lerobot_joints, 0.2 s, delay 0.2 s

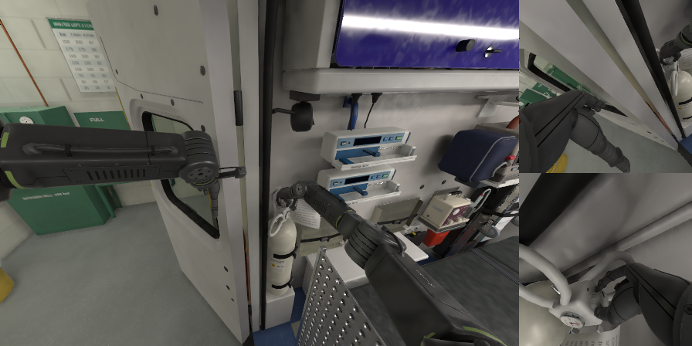R joints 66 30 -57 42 71 -41 -36, 744 -303 1043, 25 -17 -95, 83 54 13, 9, tips 10 22 104, 26 50 104, 5 38 52, -8 36 47, -18 35 43. L joints 126 17 -112 99 85 -68 83, 538 -2 1274, 0 0 -100, -100 0 0, 81, tips 13 10 103, 18 -89 104, 3 -90 105, -11 -90 102, -24 -88 86. Torso joints 875. Camera 144 -26 1572, 85 -22 -49, -26 -97 0
{"right_j1.pos": 65.6, "right_j2.pos": 30.2, "right_j3.pos": -57.4, "right_j4.pos": 42.1, "right_j5.pos": 71.3, "right_j6.pos": -40.6, "right_j7.pos": -35.5, "right_grip.pos": 11, "right_thumb_x.pos": 9.9, "right_thumb_y.pos": 22.3, "right_thumb_z.pos": 104.2, "right_index_x.pos": 26.0, "right_index_y.pos": 50.0, "right_index_z.pos": 104.5, "right_middle_x.pos": 5.5, "right_middle_y.pos": 37.7, "right_middle_z.pos": 52.4, "right_ring_x.pos": -8.1, "right_ring_y.pos": 35.9, "right_ring_z.pos": 46.6, "right_little_x.pos": -18.4, "right_little_y.pos": 35.1, "right_little_z.pos": 42.6, "left_j1.pos": 125.9, "left_j2.pos": 17.3, "left_j3.pos": -111.9, "left_j4.pos": 99.0, "left_j5.pos": 85.1, "left_j6.pos": -68.3, "left_j7.pos": 82.8, "left_grip.pos": 100, "left_thumb_x.pos": 12.6, "left_thumb_y.pos": 10.3, "left_thumb_z.pos": 103.3, "left_index_x.pos": 17.7, "left_index_y.pos": -89.0, "left_index_z.pos": 104.3, "left_middle_x.pos": 3.3, "left_middle_y.pos": -89.5, "left_middle_z.pos": 105.2, "left_ring_x.pos": -10.5, "left_ring_y.pos": -90.1, "left_ring_z.pos": 102.1, "left_little_x.pos": -23.7, "left_little_y.pos": -87.9, "left_little_z.pos": 85.7, "t1.pos": 875.0}

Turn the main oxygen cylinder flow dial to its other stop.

{"right_j1.pos": 66.5, "right_j2.pos": 29.1, "right_j3.pos": -58.0, "right_j4.pos": 41.3, "right_j5.pos": 62.9, "right_j6.pos": -42.5, "right_j7.pos": -9.0, "right_grip.pos": 1, "right_thumb_x.pos": 20.9, "right_thumb_y.pos": 51.5, "right_thumb_z.pos": 91.6, "right_index_x.pos": 17.5, "right_index_y.pos": 28.2, "right_index_z.pos": 92.6, "right_middle_x.pos": 5.5, "right_middle_y.pos": 37.2, "right_middle_z.pos": 53.1, "right_ring_x.pos": -8.2, "right_ring_y.pos": 36.0, "right_ring_z.pos": 46.4, "right_little_x.pos": -18.2, "right_little_y.pos": 35.6, "right_little_z.pos": 42.7, "left_j1.pos": 125.9, "left_j2.pos": 17.2, "left_j3.pos": -111.8, "left_j4.pos": 98.9, "left_j5.pos": 85.2, "left_j6.pos": -68.3, "left_j7.pos": 82.8, "left_grip.pos": 100, "left_thumb_x.pos": 12.6, "left_thumb_y.pos": 10.3, "left_thumb_z.pos": 103.3, "left_index_x.pos": 17.7, "left_index_y.pos": -89.0, "left_index_z.pos": 104.3, "left_middle_x.pos": 3.3, "left_middle_y.pos": -89.5, "left_middle_z.pos": 105.2, "left_ring_x.pos": -10.5, "left_ring_y.pos": -90.1, "left_ring_z.pos": 102.1, "left_little_x.pos": -23.7, "left_little_y.pos": -87.9, "left_little_z.pos": 85.7, "t1.pos": 875.0}
